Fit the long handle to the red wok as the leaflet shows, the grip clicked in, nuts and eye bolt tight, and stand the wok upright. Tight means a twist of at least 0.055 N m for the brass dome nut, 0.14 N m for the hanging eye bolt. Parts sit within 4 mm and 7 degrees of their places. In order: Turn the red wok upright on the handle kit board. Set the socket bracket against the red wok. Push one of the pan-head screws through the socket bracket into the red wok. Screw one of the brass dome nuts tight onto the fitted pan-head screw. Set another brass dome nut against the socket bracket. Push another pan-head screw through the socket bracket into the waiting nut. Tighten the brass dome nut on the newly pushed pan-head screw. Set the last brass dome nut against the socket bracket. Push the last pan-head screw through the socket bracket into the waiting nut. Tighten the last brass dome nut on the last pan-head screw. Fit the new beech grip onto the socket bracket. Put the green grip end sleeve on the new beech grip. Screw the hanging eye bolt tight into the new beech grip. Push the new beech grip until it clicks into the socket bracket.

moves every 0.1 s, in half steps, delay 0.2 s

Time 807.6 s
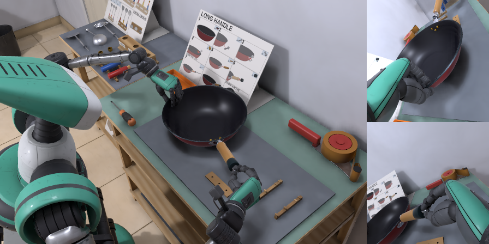C543 R521698407479531593595485527000t509541623i522547622m510557627r490540560l479540555e444724314 L470719509515598491415518550000t514461624i517448625m504447625r488445621l472446609e361687537

Rt518535481i498492496m495471481
R501504501498498504500t521536480i498491495m498473483r500501498l500501498
Rm496472482 Lr501500500
R500502500r500501499
Rt522535479m496470479r499502499
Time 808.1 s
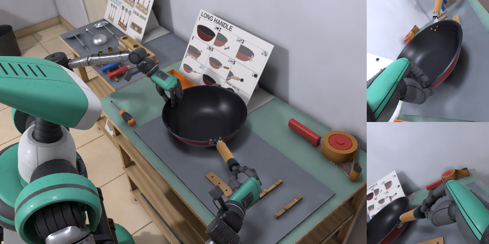C543 R521698407479531593595485526000t507542622i521542620m508558627r490541557l478541552e444724314 L470719509515598491416518551000t514461624i517448625m504446624r486445621l472446610e362687537

hold
Rt524536478m496470479
hold
R501504499496500507500
R501504499491508528500
R501504499484514548500i500492496m496469478
R501502499488512539500t524536479m496470480
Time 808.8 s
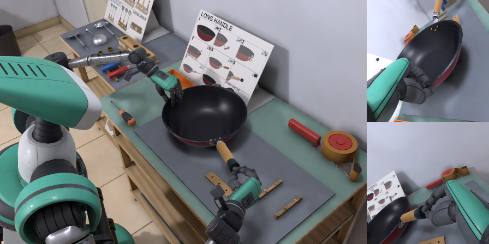C543 R521698407479530593596489525000t506542622i519543620m508557627r490543556l478541551e444724314 L470718509515598491416518551000t514461624i517448625m504446624r487444621l472446610e362686537

Rt514533482m495474485
hold
Ri500501501
hold
Rt515514493i502506504m495480488r500499502l500500501
